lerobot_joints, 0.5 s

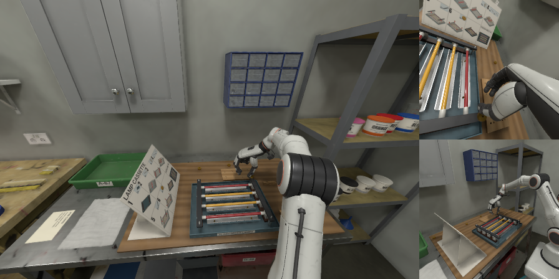R joints 23 30 78 14 85 -120, 670 -116 112, -1 0 -100, 51 86 0, 35, tips 29 38 177, 34 94 178, 9 94 178, -14 57 94, -30 56 84. Torso joints 435. Base. Head -5 28. Camera 32 149 680, 88 -7 -46, -8 -100 0
{"j1.pos": 23.3, "j2.pos": 29.7, "j3.pos": 78.3, "j4.pos": 14.2, "j5.pos": 85.0, "j6.pos": -119.5, "grip.pos": 26, "thumb_x.pos": 29.2, "thumb_y.pos": 37.8, "thumb_z.pos": 177.2, "index_x.pos": 33.8, "index_y.pos": 94.2, "index_z.pos": 178.3, "middle_x.pos": 8.8, "middle_y.pos": 93.8, "middle_z.pos": 178.2, "ring_x.pos": -13.8, "ring_y.pos": 56.8, "ring_z.pos": 93.6, "little_x.pos": -29.9, "little_y.pos": 55.7, "little_z.pos": 84.4, "t1.pos": 434.9, "forward.pos": 0.0, "left.pos": 0.0, "turn_left.pos": 0.0, "pan.pos": -4.7, "tilt.pos": 27.6}

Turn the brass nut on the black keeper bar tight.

{"j1.pos": 26.5, "j2.pos": 31.3, "j3.pos": 76.0, "j4.pos": 13.0, "j5.pos": 88.0, "j6.pos": -123.2, "grip.pos": 25, "thumb_x.pos": 18.5, "thumb_y.pos": 37.3, "thumb_z.pos": 177.1, "index_x.pos": 33.7, "index_y.pos": 94.2, "index_z.pos": 178.4, "middle_x.pos": 8.8, "middle_y.pos": 93.8, "middle_z.pos": 178.3, "ring_x.pos": -13.9, "ring_y.pos": 56.9, "ring_z.pos": 93.8, "little_x.pos": -29.5, "little_y.pos": 55.7, "little_z.pos": 84.3, "t1.pos": 434.9, "forward.pos": 0.1, "left.pos": -0.1, "turn_left.pos": 0.0, "pan.pos": -4.7, "tilt.pos": 27.6}
